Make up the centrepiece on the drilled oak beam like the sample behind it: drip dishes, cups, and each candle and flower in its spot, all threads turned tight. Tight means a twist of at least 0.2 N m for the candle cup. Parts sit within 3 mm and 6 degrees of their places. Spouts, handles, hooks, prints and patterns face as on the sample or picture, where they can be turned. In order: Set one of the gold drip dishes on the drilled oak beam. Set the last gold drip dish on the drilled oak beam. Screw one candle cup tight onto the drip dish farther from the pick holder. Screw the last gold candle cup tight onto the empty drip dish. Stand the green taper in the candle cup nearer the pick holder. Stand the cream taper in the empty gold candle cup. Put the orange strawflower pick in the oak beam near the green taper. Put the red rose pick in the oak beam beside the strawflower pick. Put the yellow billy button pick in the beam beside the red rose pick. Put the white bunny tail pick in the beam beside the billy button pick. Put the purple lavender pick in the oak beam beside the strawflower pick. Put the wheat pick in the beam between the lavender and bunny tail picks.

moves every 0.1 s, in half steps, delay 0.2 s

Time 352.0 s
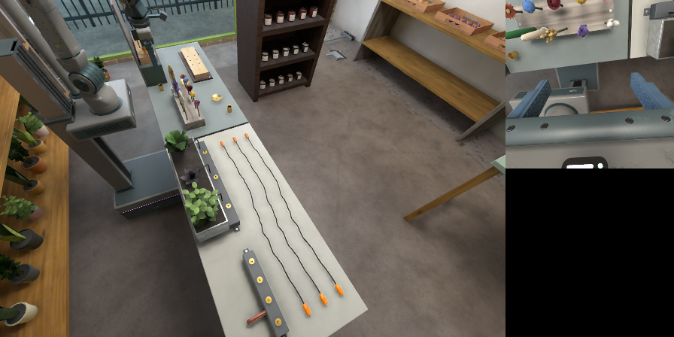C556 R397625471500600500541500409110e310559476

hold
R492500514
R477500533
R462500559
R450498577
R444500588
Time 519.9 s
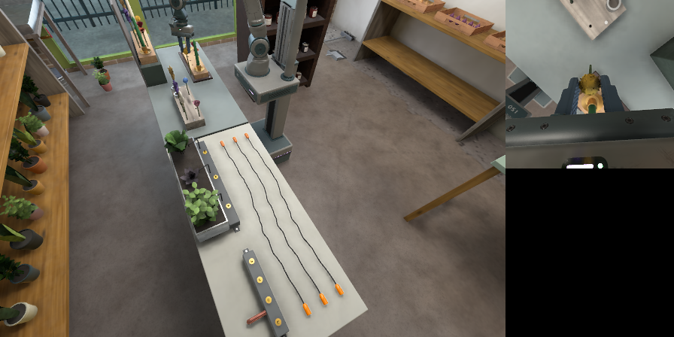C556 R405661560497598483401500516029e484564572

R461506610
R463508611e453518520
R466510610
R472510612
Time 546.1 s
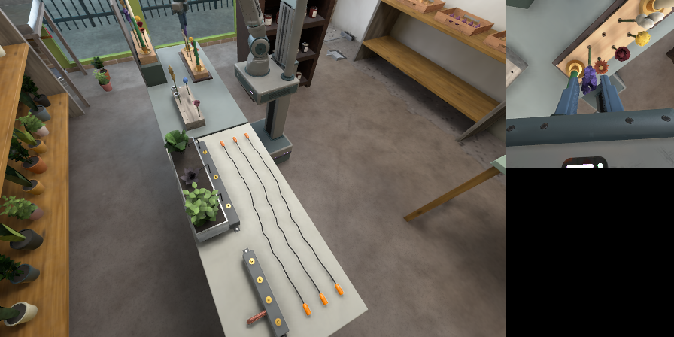C556 R400650600500600500517500599029e480565572

R500530500
R500530500
R500530500
R498528499
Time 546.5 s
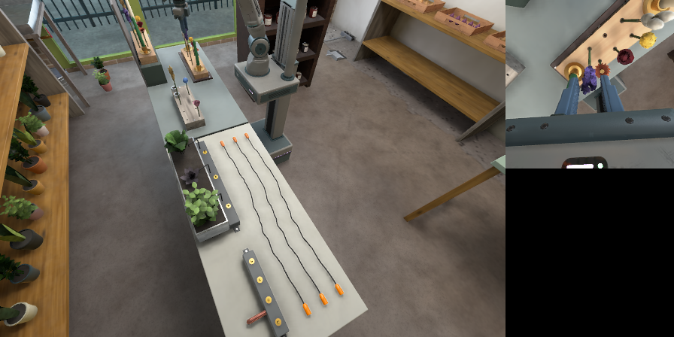C556 R400656600500600500517500599029e477566572

hold
R500506500
hold
hold
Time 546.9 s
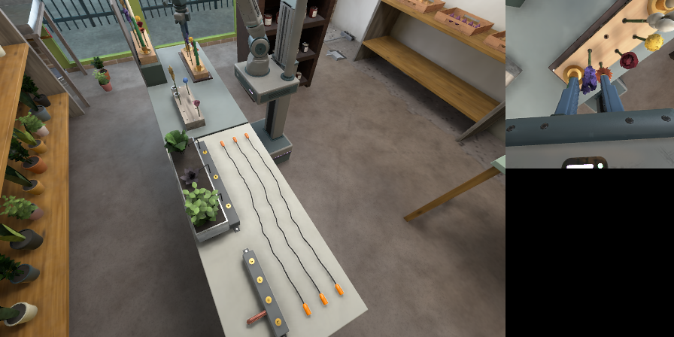C556 R400660600500600500517500599029e476566572

R500500500500500500513
hold
hold
hold
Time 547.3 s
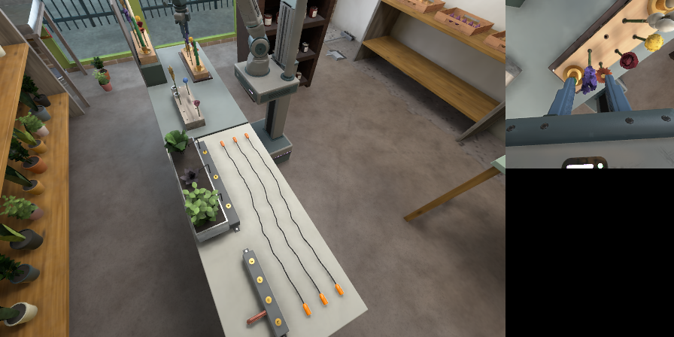C556 R400660600500600500517500599042e476566572

hold
hold
hold
R500476500
R500456500
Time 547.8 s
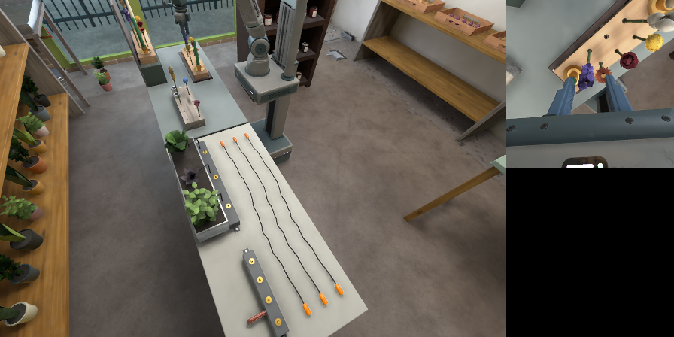C556 R400660600500600500517500599042e476566572

R500450493500496500500
R501462479500490500500
R502474447498476499500
R503482418500464500500
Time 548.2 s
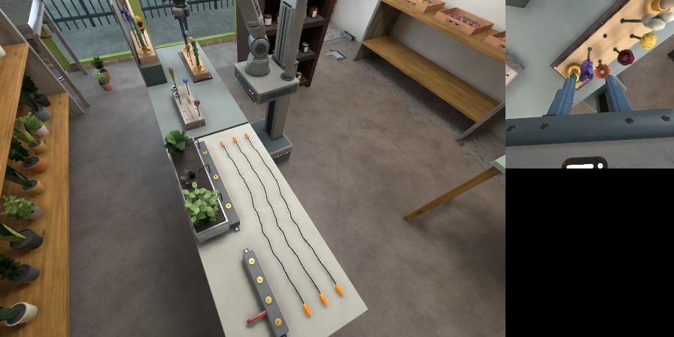C556 R400652599500600500515500599042e479565572

R506486398500456500500
R504488390500454500500
R505490388500454500500
R505490388501452498500
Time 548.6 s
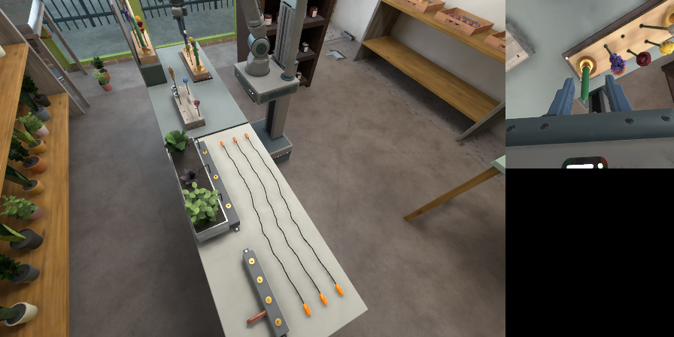C556 R400648582500600500489500599042e484563569

R505490388499452497500
R504492390498452499500
R502492389499454502500
R503492387500452500500
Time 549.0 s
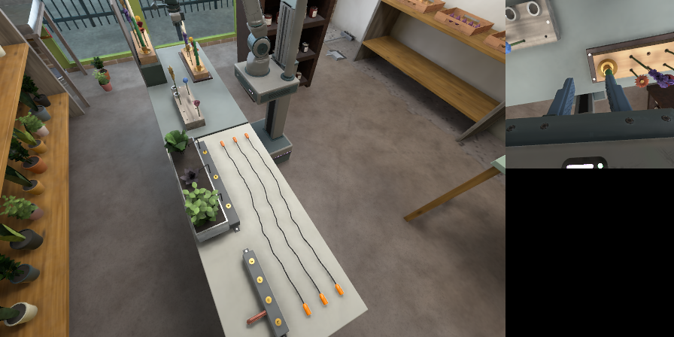C556 R401646556500600500453500588042e485563565

R503492387500452500500
R502492389498452499500
R502490389498454499500
R501490388500454500500
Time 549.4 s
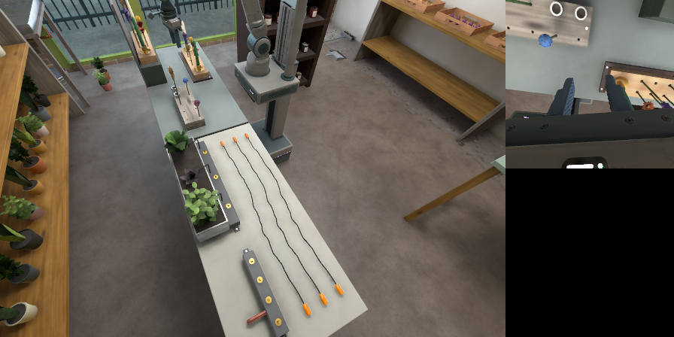C556 R402644533500600500426500567042e483565560

R499490387500452500500
R499490390500452500500
R500492397500456500500
R499496406498460499500
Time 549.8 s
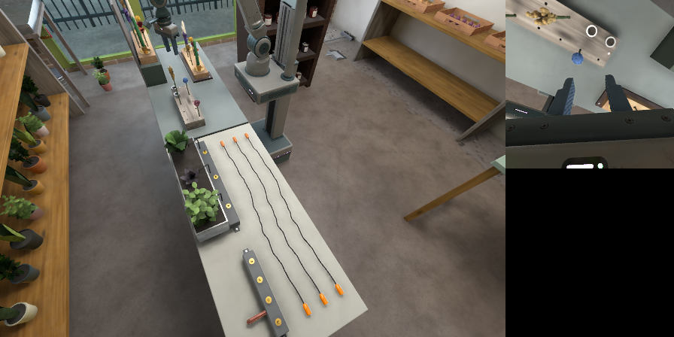C556 R402642513500600501410500543042e477568552

R501500430498470499500
R499504455499482502500
R501502479499492502500
hold
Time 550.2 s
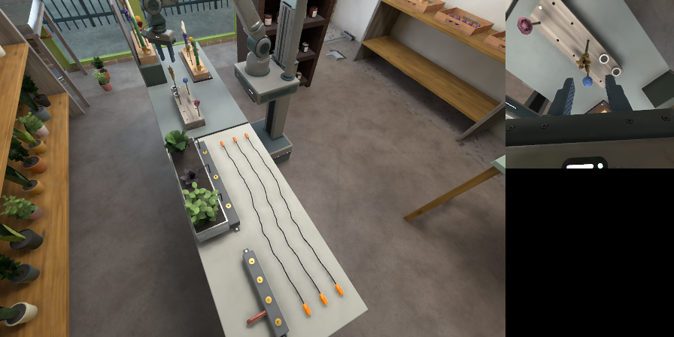C556 R401642495500600500402500518042e472572546

hold
hold
R502514501500500500497
R501528503500500500496
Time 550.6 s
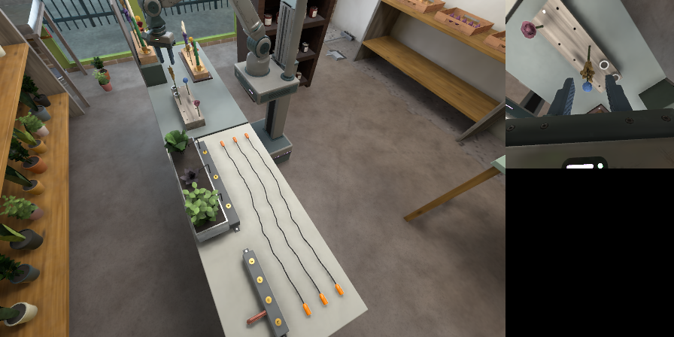C556 R401642494500600500401500516042e472573545

R499534502
R499532502500500500497
R500526500
R502520501
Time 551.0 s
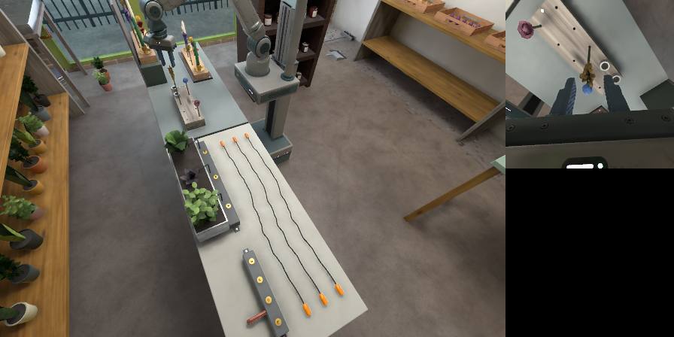C556 R401647494500600500401500516035e471573545

R500512500
hold
hold
R500498500500500500497
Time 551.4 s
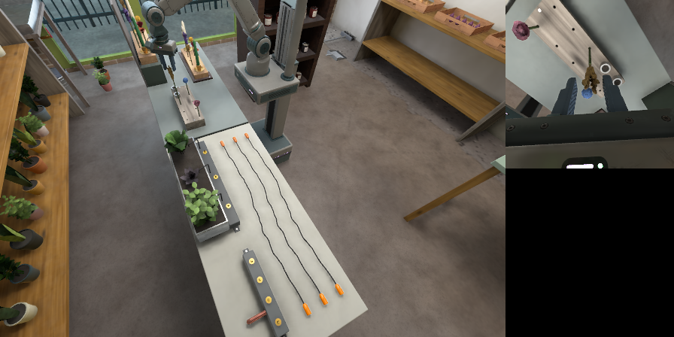C556 R401651494500600500401500516035e471573545

R500498500500500500496
hold
R500500500500500500497
hold
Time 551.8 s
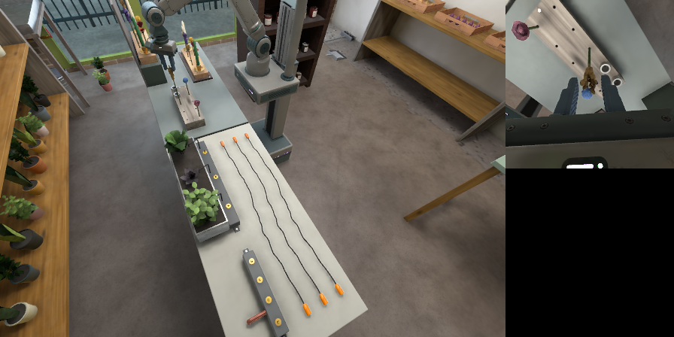C556 R401651494500600500401500516031e471573545

R502500501500500500497
hold
hold
R500500500500500500496
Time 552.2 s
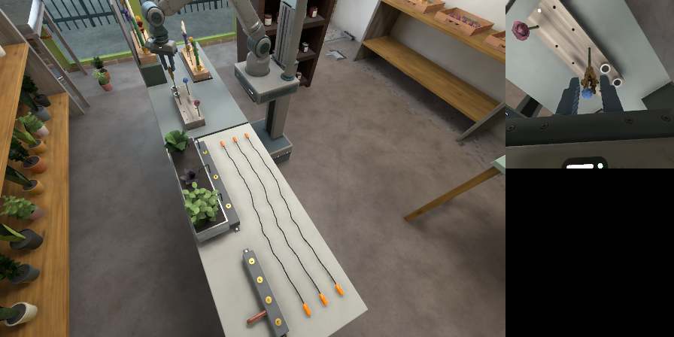C556 R401651494500600500401500516027e471573545

R500500500500500500509
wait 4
R500476500
R500452500
R500432500
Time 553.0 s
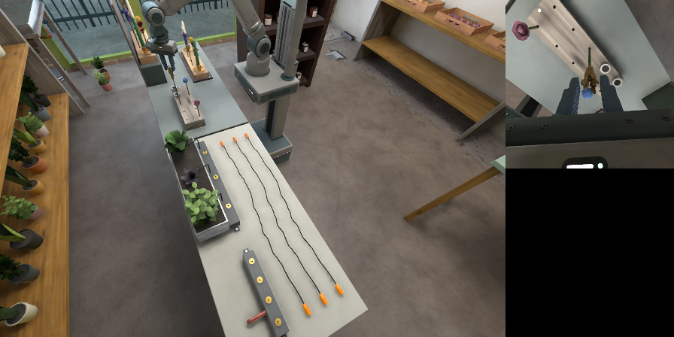C556 R401649494500600500401500516027e471573545

R498430503
R497436517
R493448538
R489460568
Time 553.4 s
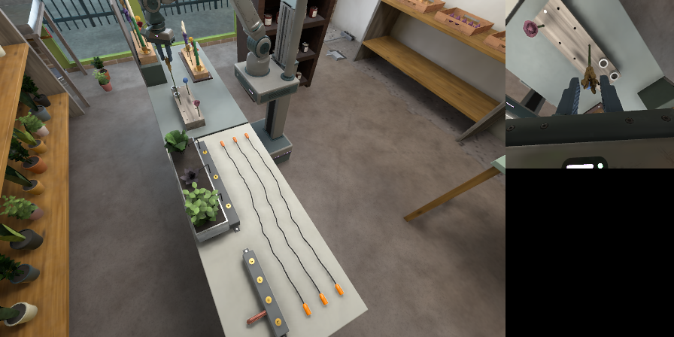C556 R401634496500600500401500516027e473572546

R486468592
R482478606
R480488610501500498500
R477496610
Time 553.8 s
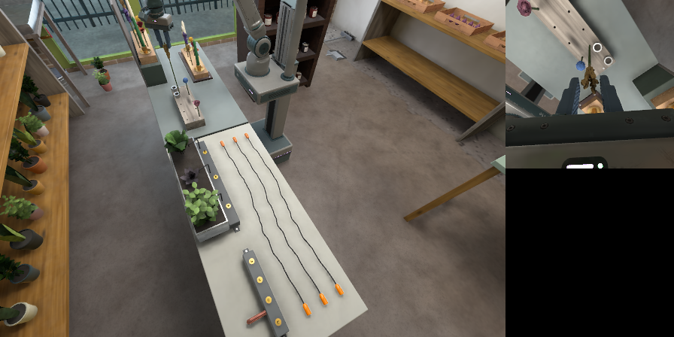C556 R399629512500600500401500516027e476568554

R477502610
R478504609
R478508609
R478508609
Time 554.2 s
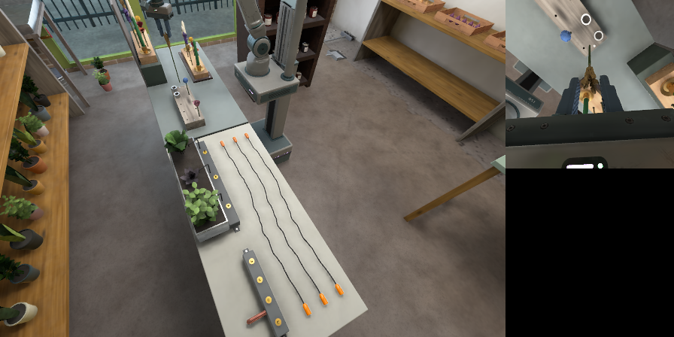C556 R394629537500600500401500516027e478566561

R480510610
R480508610
R480508610
R483508609e488504516
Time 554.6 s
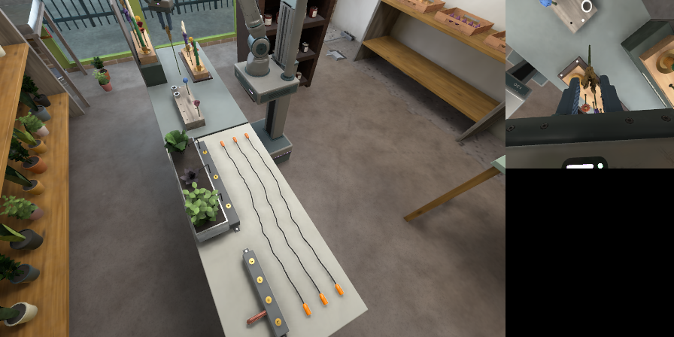C556 R390631557500600500401500516027e477566567

R484508610
R487508609
R492508612
R498508611
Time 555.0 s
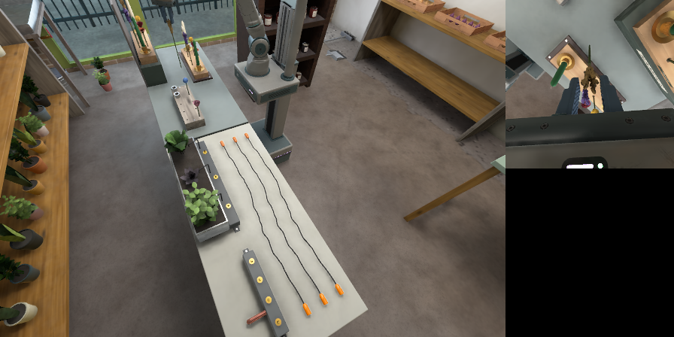C556 R387633582500600500401500516027e475567571

R507506607
R517508599
R527508587
R528506562
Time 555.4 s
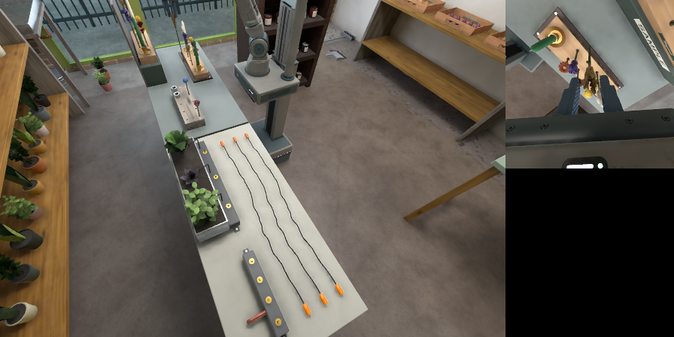C556 R389634604500600500401500516027e473568577

R522504537
R511502516
R504502505
hold
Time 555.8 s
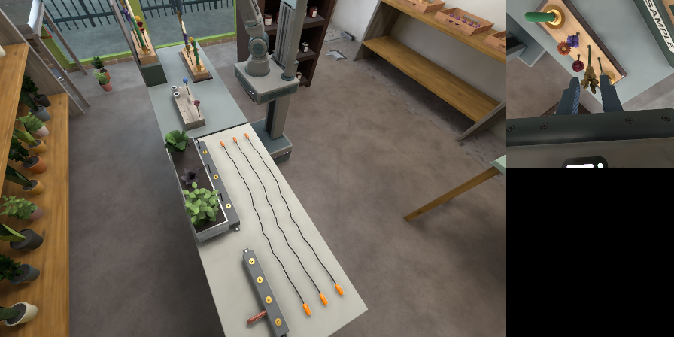C556 R393635611500600500401500516027e475567579

hold
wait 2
R502510504
R503522507
R503528507
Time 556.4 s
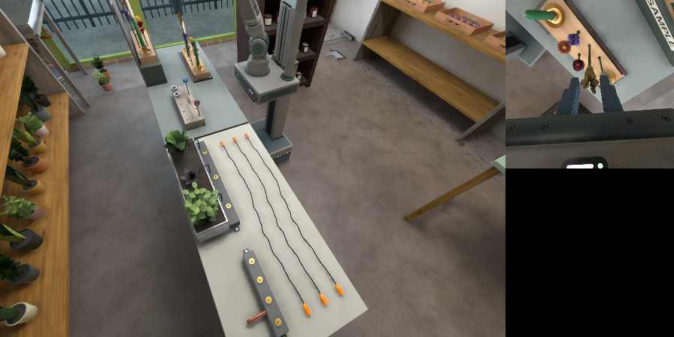C556 R393635611500600500401500516027e475567579

R501528503
R500528500
R500530500
R500530500
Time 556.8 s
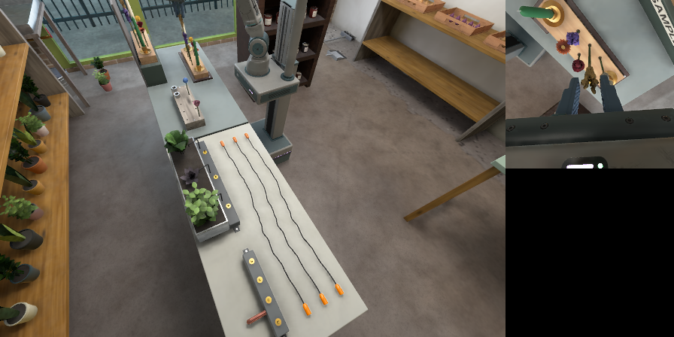C556 R394641612500600500401500516027e474567580

R502530501
R502528501
R501528503
R499518502
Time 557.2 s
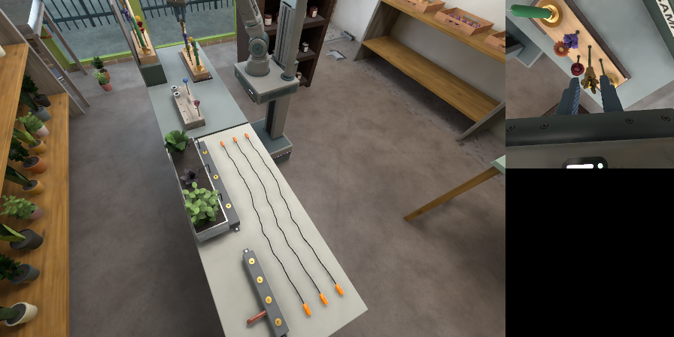C556 R394647612500600500401500516027e473568580

hold
R500506500498500499509
hold
hold
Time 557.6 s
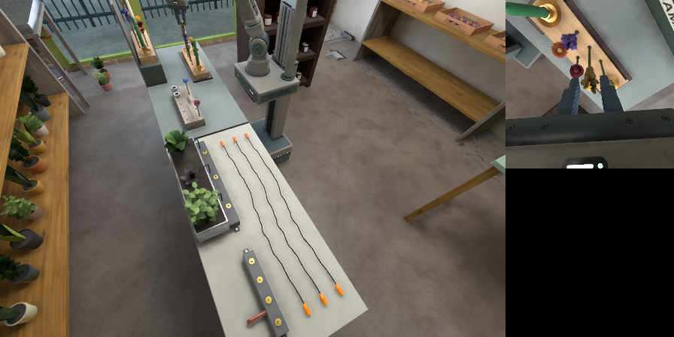C556 R394649612500600500401500516027e472568580

R499506497501500498500
hold
hold
hold
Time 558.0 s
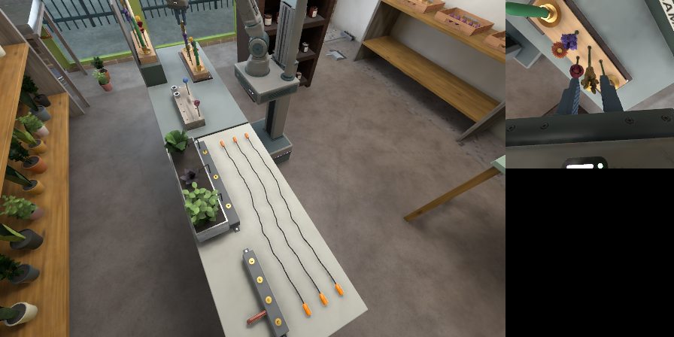C556 R394649612500600500401500516027e472568580

R502502501
R500500500500500500514
hold
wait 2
R500498500
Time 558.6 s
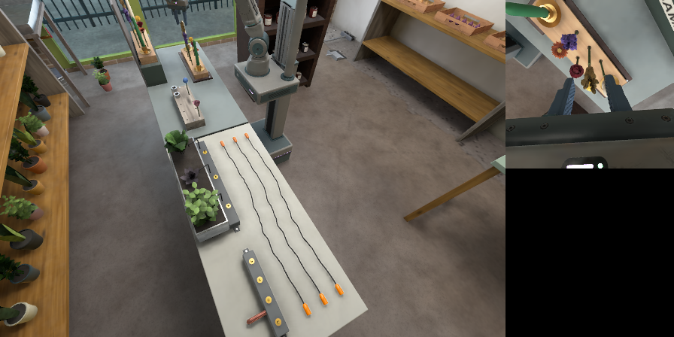C556 R394649612500600500401500516041e473568580

hold
hold
hold
R500478500
R500454500500500500539
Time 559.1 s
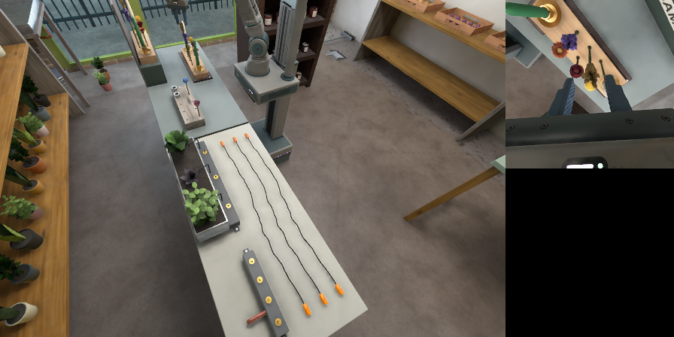C556 R394649612500600500401500516041e473568580

R505428499
R514418497
R538424491
R568442485
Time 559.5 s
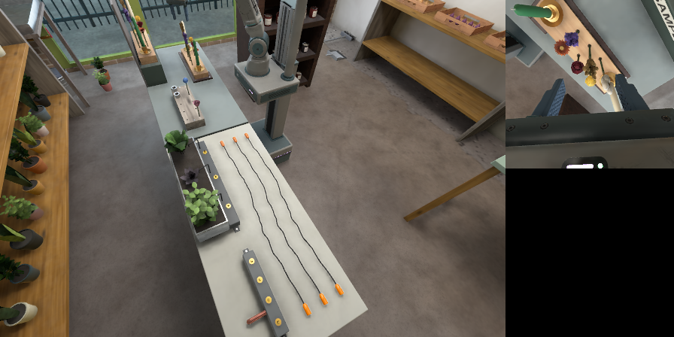C556 R394639612500600500401500516080e476566579

R590462480
R597478479
R592488479498500499500
R585492479
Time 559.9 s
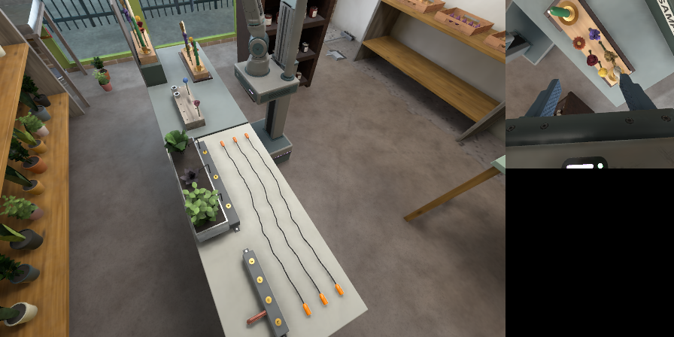C556 R411628608499600500401499516080e493561577

R563492485
R541496490
R516498496
R505500499
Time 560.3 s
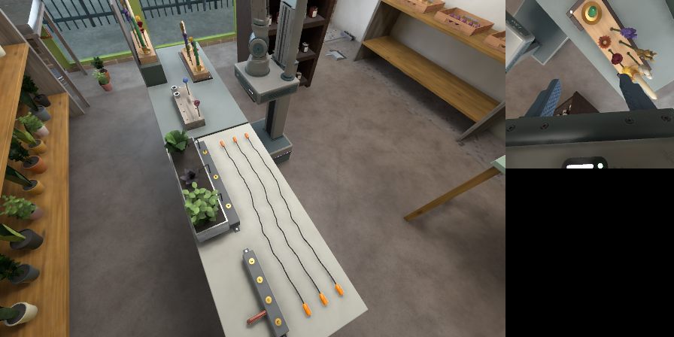C556 R424626605499600500401499516080e508559576

hold
hold
hold
hold
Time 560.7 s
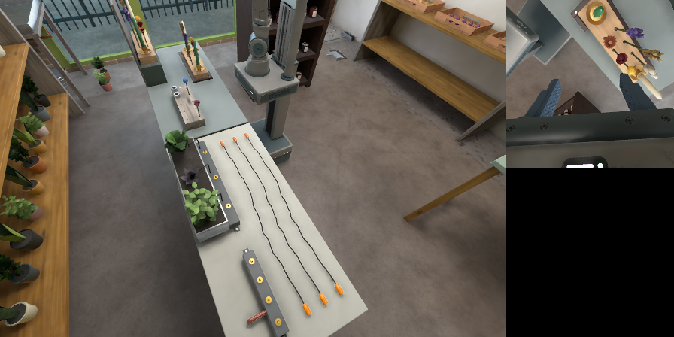C556 R425626604500600500401500516080e508559576

hold
hold
hold
hold
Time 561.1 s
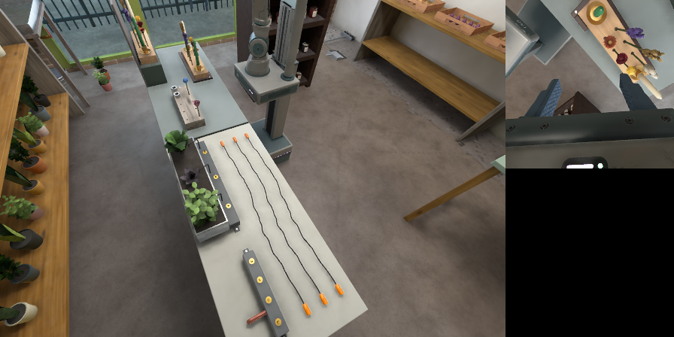C556 R425626605500600500401500516080e508559576

hold
hold
hold
hold
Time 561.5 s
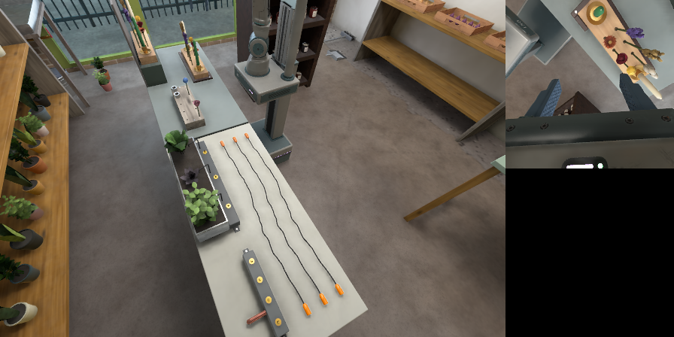C556 R425626605500600500401500516080e508559576

done
